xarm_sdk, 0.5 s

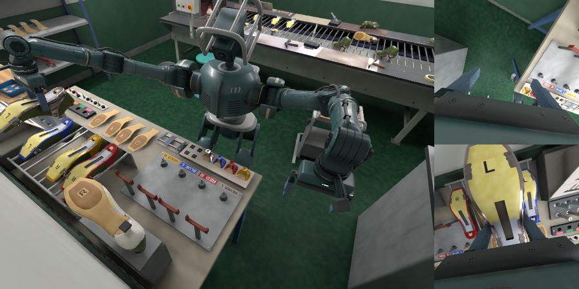R 505 -581 1144, 17 -7 -98, -22 -97 3, 63. L 535 392 1127, 0 0 -100, 0 -100 0, 110. Base. Camera 881 250 1620, -65 -22 -72, -35 94 3
right.set_servo_cartesian([505.5, -581.1, 1144.4, 178.1, -10.3, -12.5])
right.set_gripper_position(490)
left.set_servo_cartesian([535.1, 392.1, 1126.6, -180.0, 0.0, 0.1])
left.set_gripper_position(850)
base.move(0.0, 0.0, 0.0)

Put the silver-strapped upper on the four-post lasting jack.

right.set_servo_cartesian([505.5, -515.8, 1220.9, 177.9, -12.4, -12.2])
right.set_gripper_position(402)
left.set_servo_cartesian([534.5, 392.8, 1126.6, -180.1, 0.0, 0.0])
base.move(-0.2, 0.0, 0.0)
